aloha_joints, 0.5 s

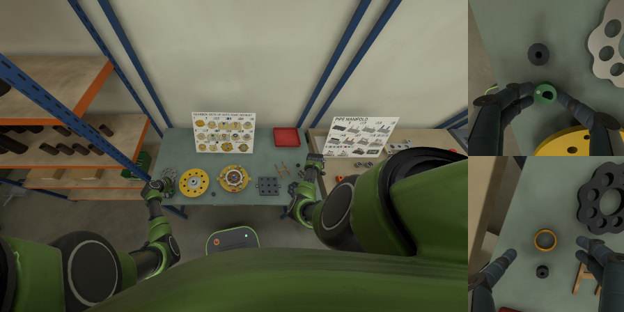R joints 42 11 66 -24 -43 -140, 428 -567 875, -1 2 -100, -36 93 2, 87, tips 0 -53 145, 12 52 147, -12 52 147. L joints 22 0 72 36 -49 116, 471 323 842, -2 1 -100, 92 -40 -2, 33, tips 0 25 144, 12 -26 146, -12 -25 147. Torso joints 839. Base. Head -11 60. Camera 99 -13 1827, 49 -9 -87, -19 -98 0
[0.377, 0.000, 1.265, 0.635, -0.854, 2.026, 0.27, 0.000, 0.025, 0.144, 0.012, -0.026, 0.146, -0.012, -0.025, 0.147, 0.725, 0.184, 1.146, -0.424, -0.756, -2.442, 0.69, 0.000, -0.053, 0.145, 0.012, 0.052, 0.147, -0.012, 0.052, 0.147, 0.839, 0.000, 0.000, 0.000, -0.186, 1.050]

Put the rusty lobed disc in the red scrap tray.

[0.377, -0.030, 1.387, 0.592, -0.929, 2.095, 0.69, 0.000, 0.053, 0.146, 0.012, -0.052, 0.147, -0.012, -0.052, 0.147, 0.478, 0.021, 1.433, -0.537, -0.997, -2.191, 0.70, 0.000, -0.052, 0.145, 0.012, 0.052, 0.147, -0.012, 0.052, 0.147, 0.839, 0.000, 0.000, 0.000, -0.186, 1.050]
